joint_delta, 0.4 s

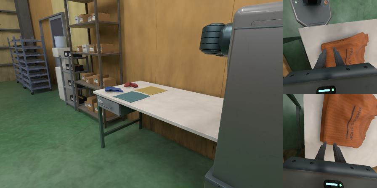R joints 66 28 -81 83 -99 68 -127, 657 -69 921, 1 34 -94, 2 94 34, 30. L joints 82 -7 -113 97 84 -89 106, 426 -65 921, 1 34 -94, 2 94 34, 30. Torso joints 850. Base. Camera -638 -48 1356, 68 67 -30, 70 -71 -1

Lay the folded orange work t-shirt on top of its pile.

R514491491501495522512500 L504515509519496510508500 B500500500
